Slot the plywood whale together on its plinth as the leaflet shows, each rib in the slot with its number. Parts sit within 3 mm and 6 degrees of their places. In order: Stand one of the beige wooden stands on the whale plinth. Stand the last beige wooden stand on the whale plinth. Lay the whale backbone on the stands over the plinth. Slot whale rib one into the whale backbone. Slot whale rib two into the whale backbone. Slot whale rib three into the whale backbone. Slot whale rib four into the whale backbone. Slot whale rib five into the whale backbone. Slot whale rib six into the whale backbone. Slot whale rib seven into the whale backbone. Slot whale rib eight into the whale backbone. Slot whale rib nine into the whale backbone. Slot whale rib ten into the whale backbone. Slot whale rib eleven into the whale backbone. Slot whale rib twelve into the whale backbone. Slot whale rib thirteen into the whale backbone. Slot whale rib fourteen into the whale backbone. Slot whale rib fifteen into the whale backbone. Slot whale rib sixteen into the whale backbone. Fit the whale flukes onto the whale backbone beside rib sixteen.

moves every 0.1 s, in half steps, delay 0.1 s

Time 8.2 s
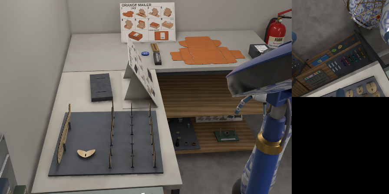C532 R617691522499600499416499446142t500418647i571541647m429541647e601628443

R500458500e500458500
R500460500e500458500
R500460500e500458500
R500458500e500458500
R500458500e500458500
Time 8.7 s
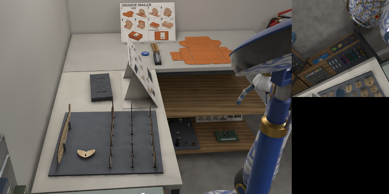C532 R617679522499600499416499446142t500418647i571541647m429541647e601617443

R500458500e500458500
R500462500e500458500
R500472500e500460500
R500486500e500476500
hold
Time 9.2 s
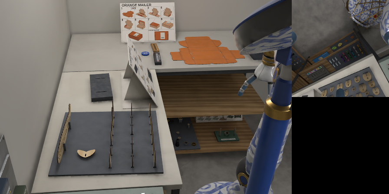C532 R617670522499600499416499446142t500418647i571541647m429541647e601605443

hold
hold
B501497502
B504493506
B506488510
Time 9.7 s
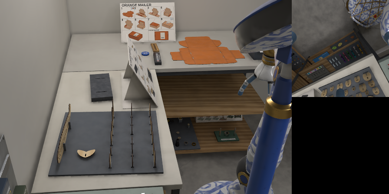C532 R617670522499600499416499446142t500418647i571541647m429541647e601604443

B508483513
B511478517
B514474521
B516470525
B517466528
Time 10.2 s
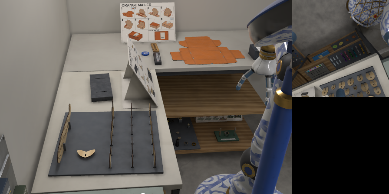C532 R617670535499600499420499441142t500418647i571541647m429541647e606604453

B520461531
B523457535
B524455537
B526451540
B527448542
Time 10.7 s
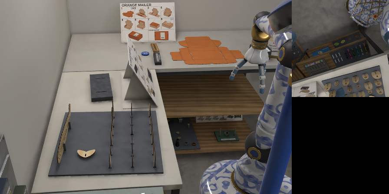C532 R616670559500600499428499431142t500418647i571541647m429541647e615604476

B530444545
B531443546
B532441548
B533439551
B534437552
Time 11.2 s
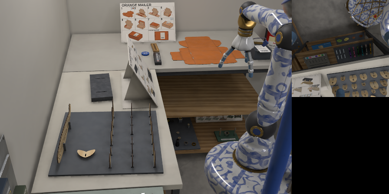C532 R609670591500600499441499419142t500418647i571541647m429541647e623604508

B535436552
B535436552
B535435553
B536435554
B536435554
